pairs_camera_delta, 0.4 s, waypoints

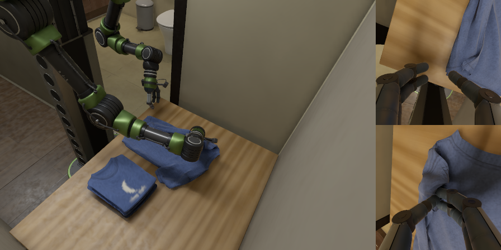R 53 83 1103, 13 28 95, -14 95 -27, 0, tips 0 -6 146, 12 5 148, -12 4 147. L -170 -110 1203, 4 73 68, -22 67 -71, 32, tips 0 25 145, 12 -24 147, -12 -24 146. Base. Camera 903, 9 -68 -73

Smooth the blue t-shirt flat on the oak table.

R: position x=-9 y=+16 z=-4 rotation rx=+0.5 ry=+0.0 rz=-1.6 thumb thumb_x=+0 thumb_y=+21 thumb_z=-12 index index_x=+0 index_y=-18 index_z=-9 middle middle_x=+0 middle_y=-16 middle_z=-8 | L: grip=-1 thumb thumb_x=+0 thumb_y=+0 thumb_z=+0 index index_x=+0 index_y=+0 index_z=+0 middle middle_x=+0 middle_y=+0 middle_z=+0 | base forward=+0 left=+0 turn_left=+0.0
